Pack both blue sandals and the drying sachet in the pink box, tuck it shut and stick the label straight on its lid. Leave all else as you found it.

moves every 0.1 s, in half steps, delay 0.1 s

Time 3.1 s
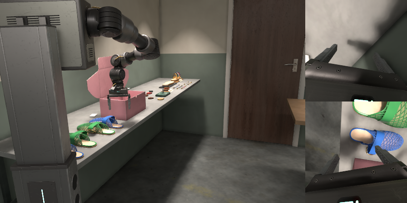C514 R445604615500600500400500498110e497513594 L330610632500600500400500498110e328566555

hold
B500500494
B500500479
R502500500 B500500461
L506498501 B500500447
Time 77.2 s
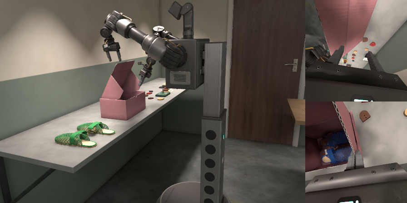C514 R472584710455588518540501591002e511489746 L432537687516593534408501538070e450477605

L499520498
hold
hold
L500500500
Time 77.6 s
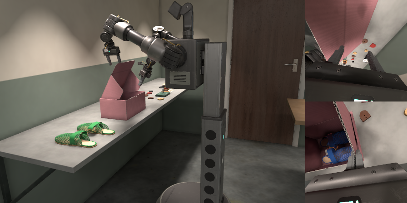C514 R472584709455587518541502591002e511490746 L432542687515592535408501538070e448480604

hold
L508500498
R500500500 L519500495501500502500
L530504490
L537510485
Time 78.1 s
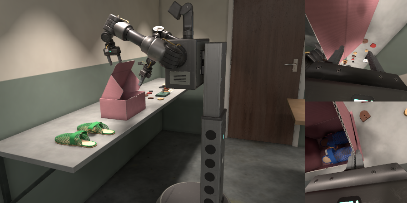C514 R472584709455587518541502591002e511490746 L434542687515593535408500538070e447480603

L539520483
L535530484e483510478
L532540487
L526548489
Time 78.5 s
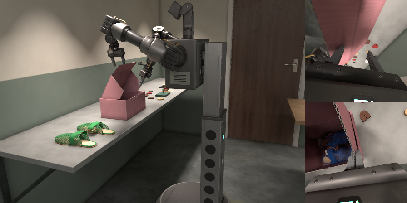C514 R472585709455587519541502591002e511490746 L441546683514592535408500538069e443482596

L517554493498500501500
L509558495
L502554499
L496548501
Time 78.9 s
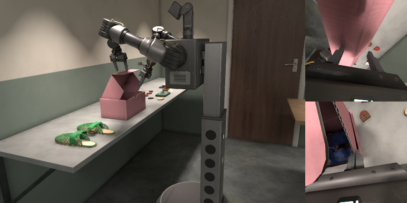C514 R472585709455587519541502591002e511490746 L444555682514593535407500538070e440488596

L494534502
hold
hold
hold
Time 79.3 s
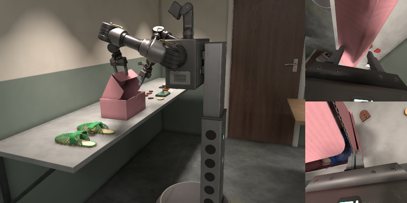C514 R472584709455588518541502591002e511490746 L444560683515593535408501538070e439490596

R500498500501500502533
hold
hold
L496504501
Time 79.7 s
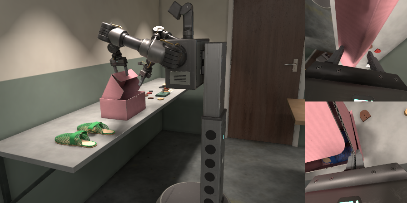C514 R472584709455587518541502591018e511490746 L444560683515593535408500538070e439490596

hold
hold
R500498500
R504482499
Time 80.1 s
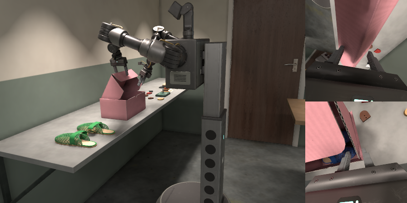C514 R472584709455587519541502591035e511490746 L444560683515593535408501538071e439490596

R510464499499502498500
R519450509498502494500
R525448530497500488500
R527458574491496475500
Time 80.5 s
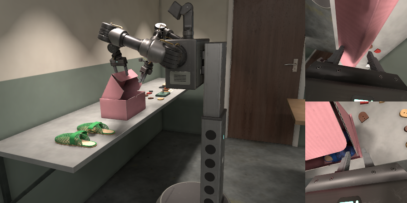C514 R475576710457588518542501591035e515484746 L444560683515593535408500538071e439490596

R518476609484494465465e625516590
R486498614471492462500e595538573
R448514597460490468500e538546539
R409532560452488476500
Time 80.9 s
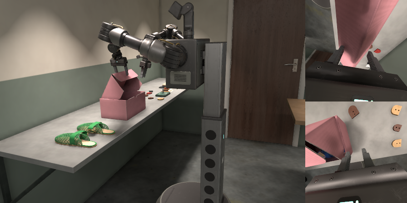C514 R474573732481598498537509592035e537488763 L444560683514593534408500538070e439490596

R386540529450488485500
R381542512454490490500
R388540508458492491500e388544442
R402536504462492492500e386538426 L496504499
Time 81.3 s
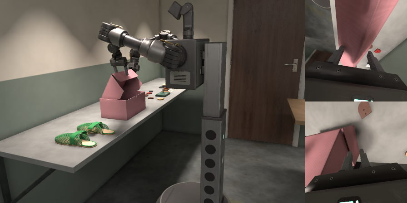C514 R452581737492593465533536587009e519499757 L444560683515593534408501538071e439490596

R411532500467494494500e392542416
R418530496470494496500e399568412
R421530484474494495500e406594408
R423536461476496496500e422618412
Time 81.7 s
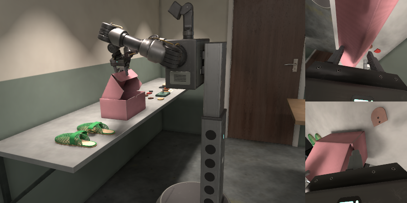C514 R437586738496584446531552580000e503507744 L444560683515593535408500538070e439490596

R428540435482496495500e442624417
R443542412489498497500e465586433
R453542399e472542443
R457540389498500501500e475522447
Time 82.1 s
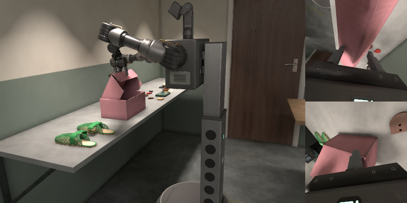C514 R423594722500578437531560574000e489530725 L444560683515593535408501538070e439490596

R461540390e476522444
R468536401
R477532417
R492522448
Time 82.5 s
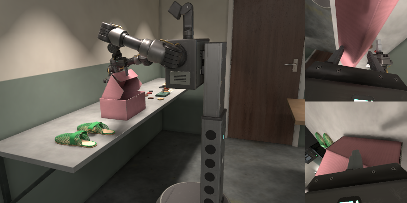C514 R417601702500578437531560574000e485533715 L444560683515593535408500538071e439490596

R505516472
R509508487
R508504492
R505502496
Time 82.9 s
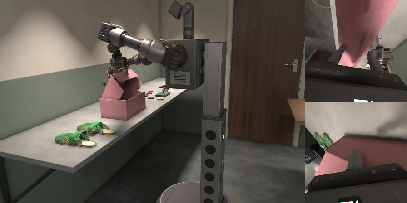C514 R418603698500578437531560574000e486531717 L444560683515593535408500538071e439490596

hold
hold
hold
L499512498
L505522496
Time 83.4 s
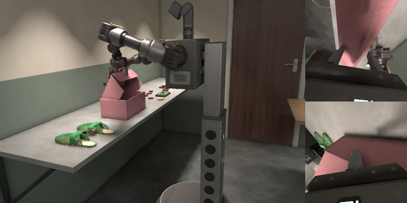C514 R418603698500578437531560574000e486530717 L444560683515593535408500538070e439490596

L509534493
L512540492
L514546492
L516550489501502502500
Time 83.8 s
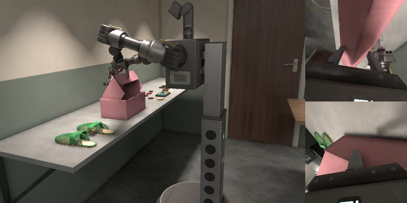C514 R418603697500578437531560574000e486530717 L446565682515593535408500538071e438493595

L516550489503502510500e492520494
L516550491507500517500e494514493
L516546491509500525500e495514495
L518546491510500528500e493520498
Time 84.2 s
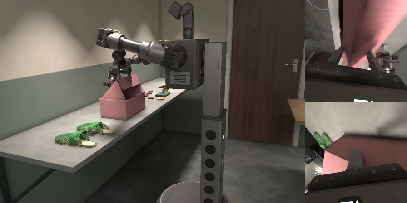C514 R418604697500578437531560574000e486530717 L450574680510592537408494538071e436497594

L516548491510500530500e498518507
L515548494512500528500
L513548494512500528500
L513546494509500526500
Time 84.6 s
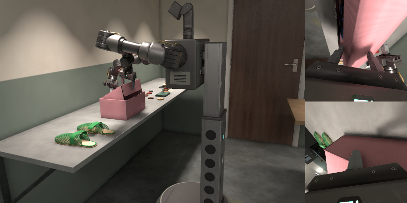C514 R418604697500578437531560574000e486530717 L454584678489588546412470536071e435502596

L518538491
L526532489497500497500
L530528488489500474500
L530526488483500461500
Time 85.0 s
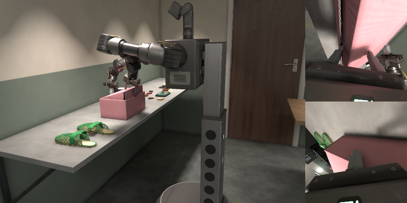C514 R418604698500578437531560574000e486530717 L458590676481586548415462535072e436505598

L522530490486500464500
L512532492492502477500e494524493
L507528496e498518501
L504520499
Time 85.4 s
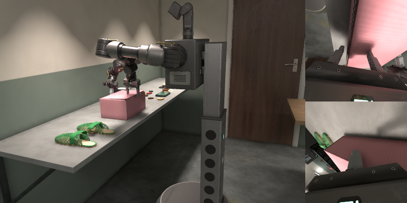C514 R418604698500578437531560574000e486530717 L462596675502592540409485538070e434511596

L502514499
L500510500
L500510500498500499500
hold
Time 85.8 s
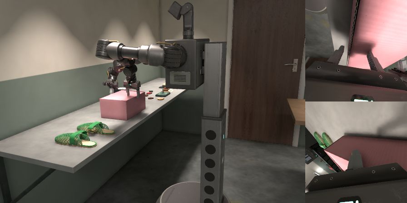C514 R418603697500578437531560574000e486530717 L462598674502591541409485538070e434512596

hold
R492492510 L500488500
R486484523500502500530 L499468496499500496460
R489474542503512503500 L486442481499498496460
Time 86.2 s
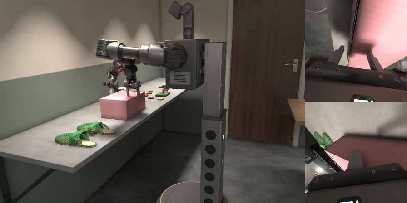C514 R418603698500578437531560574000e486531717 L462598674502592539409485539070e434512596

R498468559507522509500 L474434457496500495460
R511462576508536514500 L464446437496500493460
R523464585509544518500 L459466426495500491462e484474413
R529460596508550523500 L451476420497500488500
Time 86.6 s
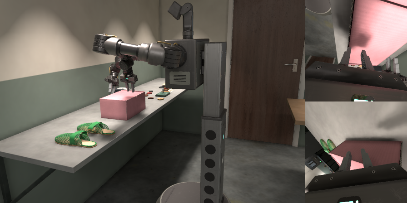C514 R417597711483580442540559570030e496521738 L456586665506592538408490538016e431503581

R532456609507556525500 L444476410495500489500
R537458618504562528500 L442476404495500489500
R542466623502562531500 L451478414495500491500
R549482625498558532500 L466484439496500493500
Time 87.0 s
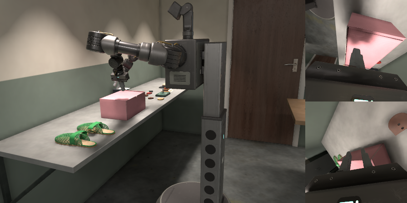C514 R424588734448575459554565553030e526521764 L445581647513593535408498538000e430501560

R552498629496554532500 L481492470
R555514630496550530500 L493498491
R554518626494546531500
R553518624493544533500
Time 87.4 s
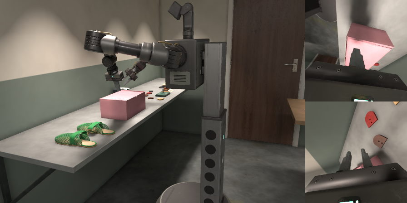C514 R435588760422561483554578531030e552531774 L442579641515593534408501538000e430501557

R555516624493542535500
R557516623491540536500e576536504
R557516625490540538500
R557516623490538538500
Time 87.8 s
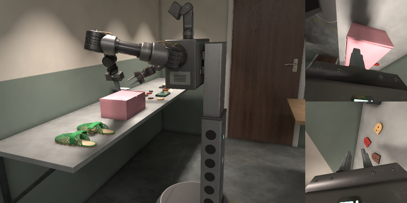C514 R446591785408539505540591511030e569539776 L442579641515593534408501538000e430501557

R554516612491534536500
R547512595493528533500
R537510573495520526500
R524506549497514518500
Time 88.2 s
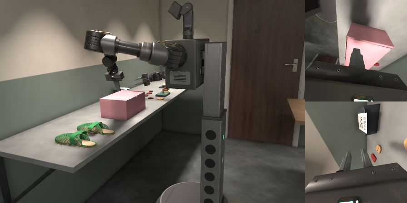C514 R457594807405518524518598498030e573548774 L442579641515593534408501538000e430501557

R510502522
hold
R498500499501500502500
hold
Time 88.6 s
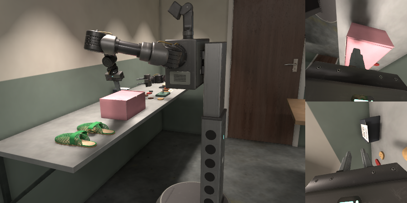C514 R459594812405513528512599497030e573549773 L442579641515593534408501538000e430501557

hold
hold
B507500500
B521500500
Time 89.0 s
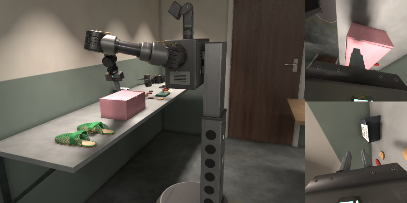C514 R459594812405512528512599497030e572550774 L442579641515593534408501538000e429501557

R496502501 B532500500
B532500500
L491506505499500498500 B521500500
hold
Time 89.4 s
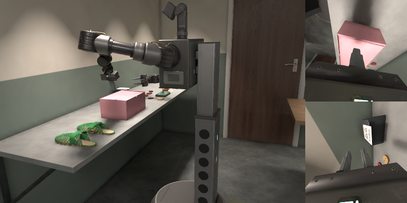C514 R448595816405512528512599497030e563550778 L431579646515593534408501538000e420501561

hold
hold
L510494493
hold
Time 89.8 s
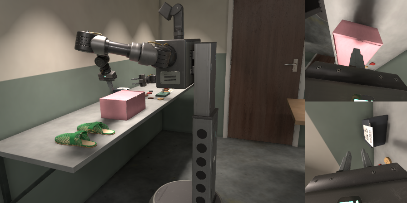C514 R449593816405511528511599497030e562550778 L432578645514593534408500538000e418501562

hold
hold
hold
hold
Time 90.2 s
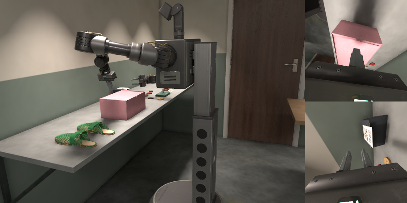C514 R446595817405513528512599497030e561550778 L429580646516593534408501538000e418501562

hold
R493520506
R489538513
R487554520
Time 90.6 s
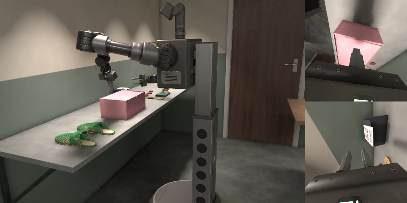C514 R447596818405512528512599497030e559552778 L430579646515593534408501538000e418501562

R489562522
R491558519
R492546517500500500500
R494526510
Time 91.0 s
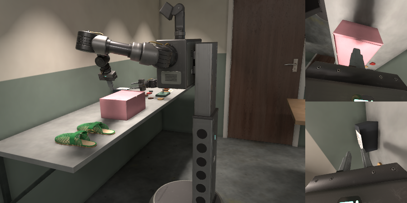C514 R445608822405512528512599497030e551562773 L430579646515593534408501538000e418501562

hold
R500500500500500500500
hold
hold
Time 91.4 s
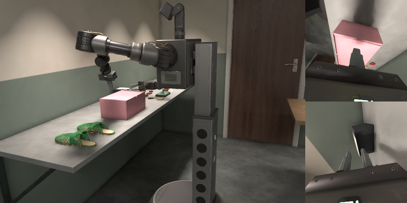C514 R444610823405512527512599497030e549563772 L430579646515593534408501538000e418501562

R487504504
R471508508
R460510511
R458508512
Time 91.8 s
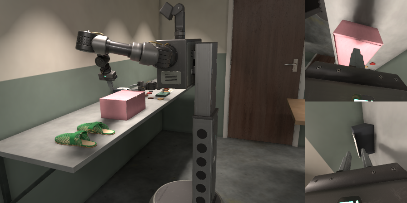C514 R441611823405512527512599497030e546565771 L430579646515593534408501538000e418501562

R460506511
R465504510
R479504506
hold
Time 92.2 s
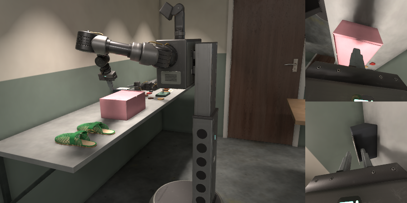C514 R433612826405512527512599497030e534570765 L430579646515593534408501538000e418501562

hold
hold
R501498502500502500470
hold
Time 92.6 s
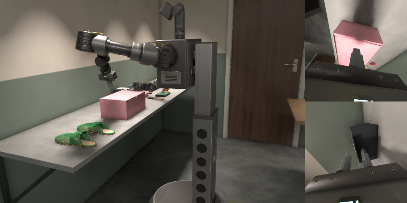C514 R432613826405512527512599497030e532570764 L430579646515593534408501538000e418501562

R500500500500500500500
R499500498
hold
hold
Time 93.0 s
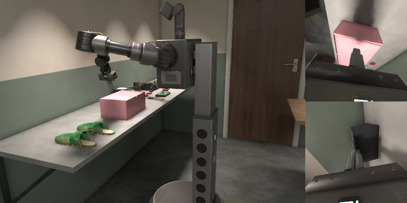C514 R432612826405512528511599497000e532570764 L430579646515593534408501538000e418501562

R501502498
R505490496
R511476495
R518458491
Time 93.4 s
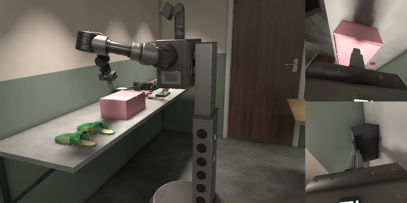C514 R432611826405512528511599496000e536567767 L430579646515593534408501538000e418501562

R525446487499500498500
R531434471499500496500e578420551
R537426454496500493500
R547424431494500487500
